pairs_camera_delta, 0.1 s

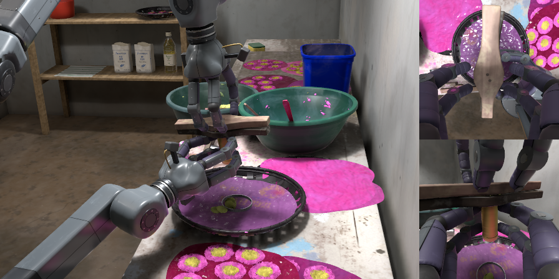R 31 14 1165, 64 -49 59, 73 16 -67, 24, tips 21 -21 175, 22 23 175, -22 23 175, -22 -21 174. L 20 -45 1141, 20 89 41, -31 46 -83, 65, tips 22 43 172, 22 -41 172, -22 -40 171, -22 37 170. Camera 1380, -4 -92 -39

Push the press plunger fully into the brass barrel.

R: position x=+3 y=+3 z=+3 rotation rx=-0.9 ry=-1.2 rz=+2.8 grip=-15 thumb thumb_x=+1 thumb_y=+29 thumb_z=-14 index index_x=+0 index_y=-41 index_z=-21 middle middle_x=+0 middle_y=-40 middle_z=-20 ring ring_x=+0 ring_y=+39 ring_z=-21 | L: position x=+2 y=+0 z=+5 rotation rx=-0.3 ry=-0.4 rz=+2.2 grip=+8 thumb thumb_x=+0 thumb_y=+2 thumb_z=+1 index index_x=+0 index_y=-3 index_z=+1 middle middle_x=+0 middle_y=-5 middle_z=+2 ring ring_x=+0 ring_y=+12 ring_z=+3
